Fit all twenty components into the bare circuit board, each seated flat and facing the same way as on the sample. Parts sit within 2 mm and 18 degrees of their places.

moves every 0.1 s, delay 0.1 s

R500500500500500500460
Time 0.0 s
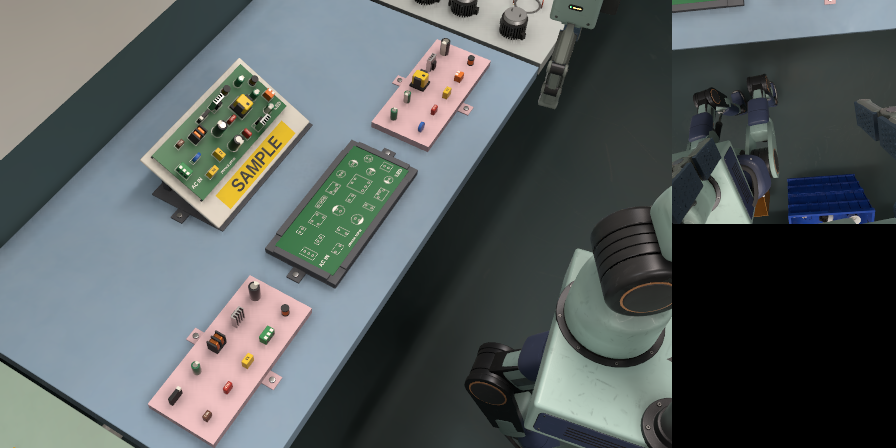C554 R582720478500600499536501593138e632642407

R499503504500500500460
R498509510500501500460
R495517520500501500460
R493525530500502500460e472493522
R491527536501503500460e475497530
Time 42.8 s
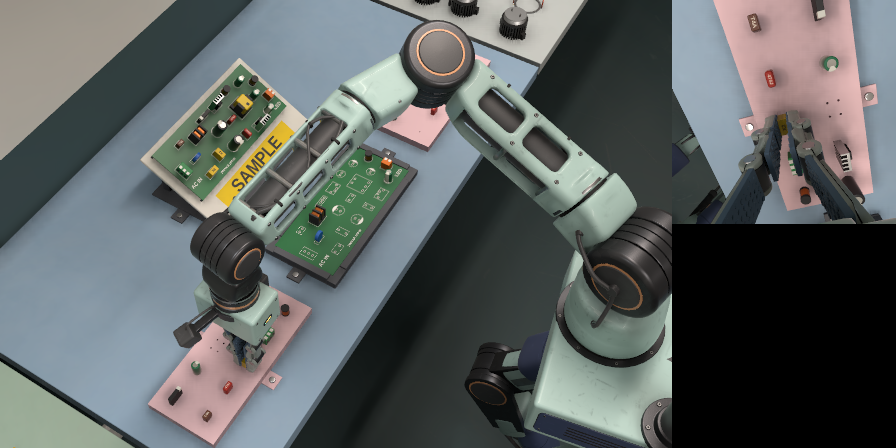C554 R469780394501600501414500552009e531691451

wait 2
R500495500
R500490500
R501483501500501500500
R503478504500503500500
R507475512500509500500
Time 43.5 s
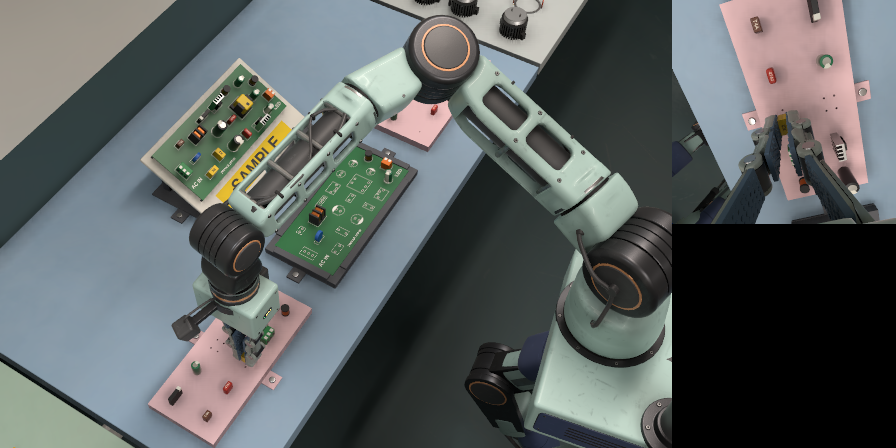C554 R469773394500600501415499553009e533688452

R512476521499516499500e520487513
R518480532499524499500e529485519
R524486541500531499500e538481521
R528492547500535499500e542481520
R530498551500538499500e545483519
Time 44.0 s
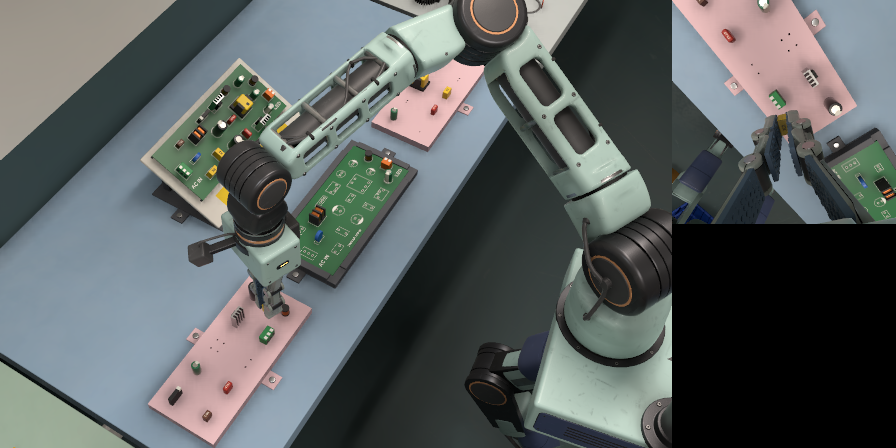C554 R480763413501600500451500587009e551678461

R529500551500538499500e544484515
R530500551500539499500e544484511
R530500551500539499500e544485507
R529501550501538499500e541487504
R526504544501534499500
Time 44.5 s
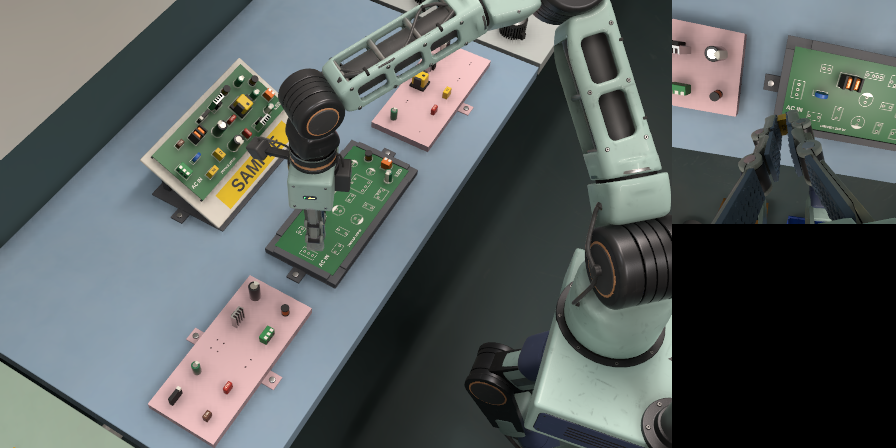C554 R497763441501600500523500597009e576670467

R522507537501528499500
R514510525500519500500
R507512513500510500500
R502514505
R500515501
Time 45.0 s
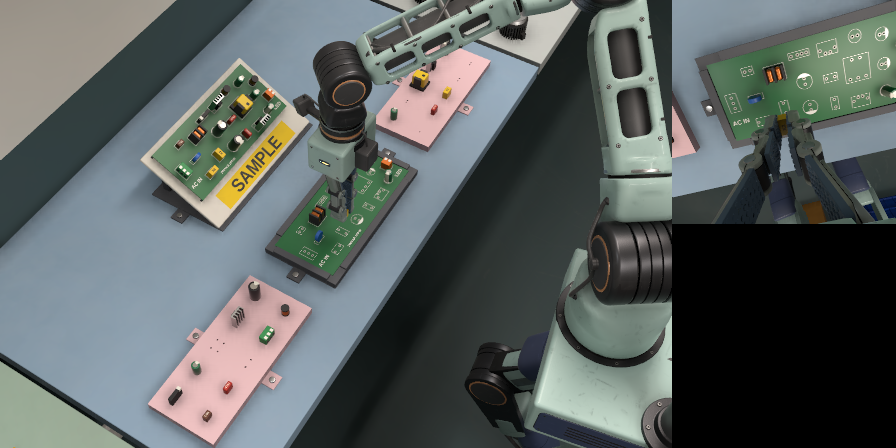C554 R504769453502600499552500585009e583669468

R500513500
R500510499
R501506500
R500502500
hold
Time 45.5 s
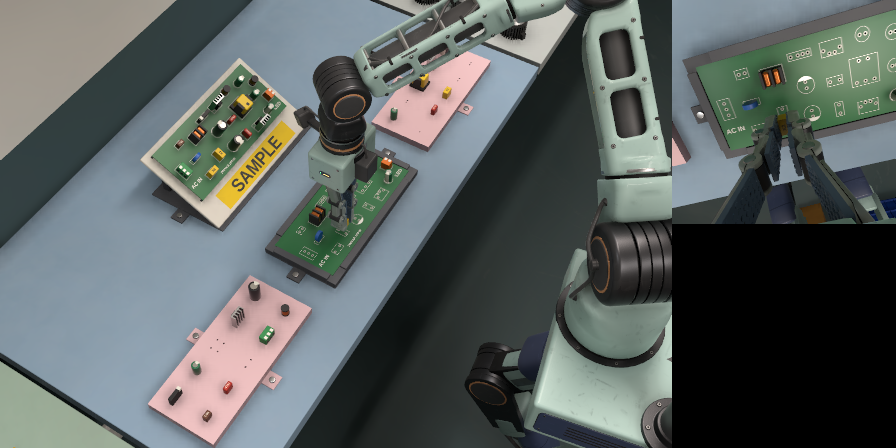C554 R504774453502600500552499586009e582670469

hold
R500505500
R500509501
R500510500
R500508500
R500507500
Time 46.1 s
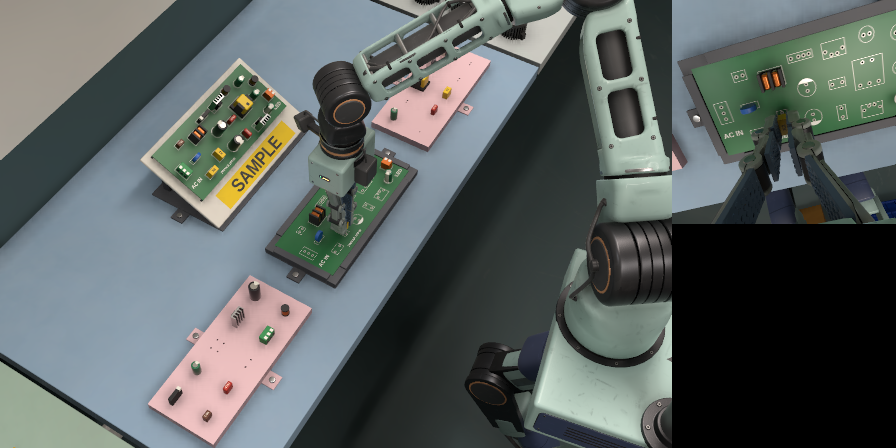C554 R504777453502600500552499586009e581672470

R500506500
hold
R500501500
hold
hold
R500501500500500500510
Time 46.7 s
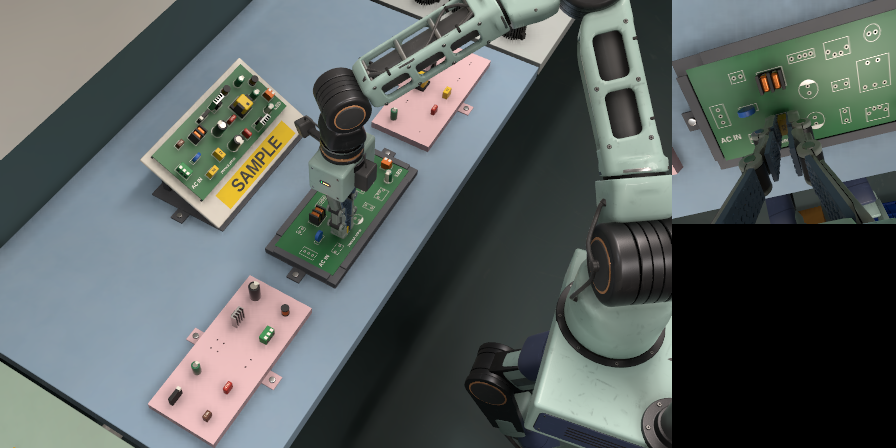C554 R504779453502600500552499586009e580672470

R500501500500500500505
hold
hold
hold
hold
R500495500
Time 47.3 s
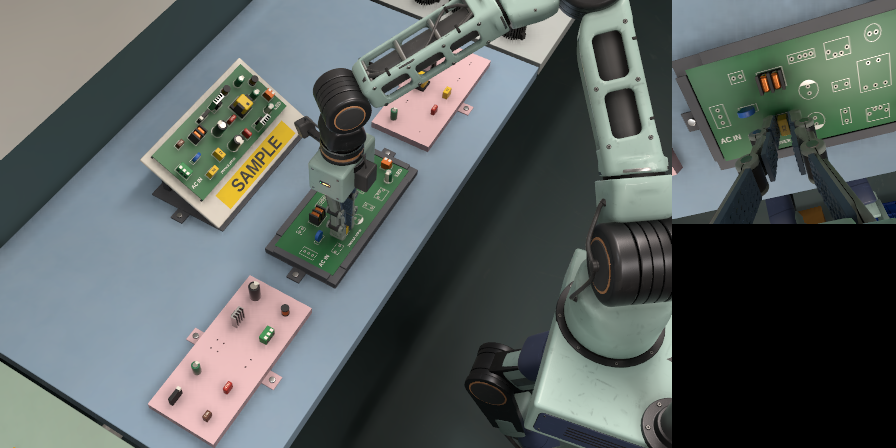C554 R504779453502600500552499586014e580673471

R500489500
R500483500
R499479498
R495478492
R490479483500500500521
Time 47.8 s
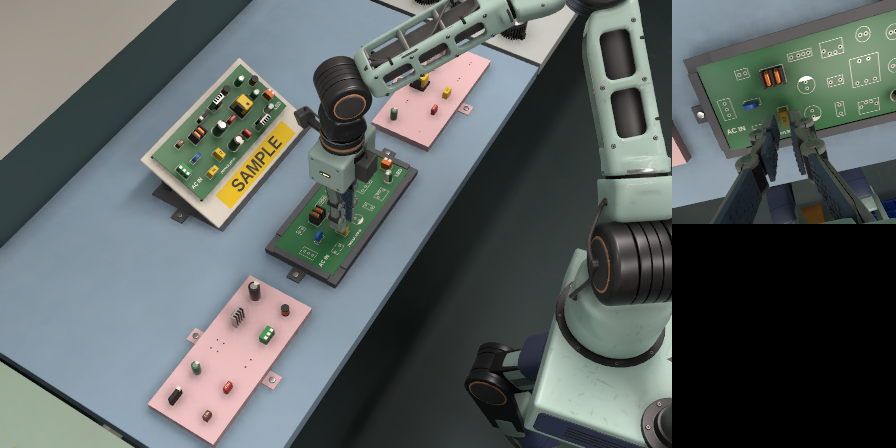C554 R503771452502600500552499586014e582668468

R483486471e482495492
R477492460e471498490
R471497452e462499487
R469499447e458501483
R469500446500500501500e457503480
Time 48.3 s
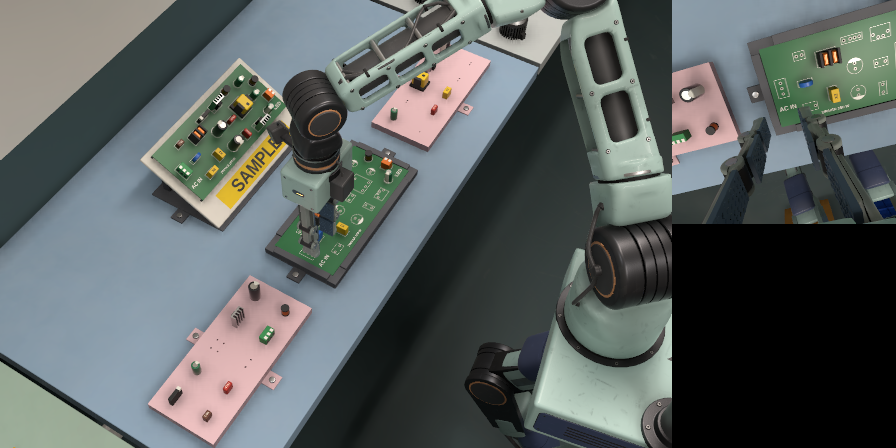C554 R491766432502600500552499586035e565667461

R469501446e458505479
R472504451e460507479
R476509459e465509481
R484514474e476510488
R491517487e485510495
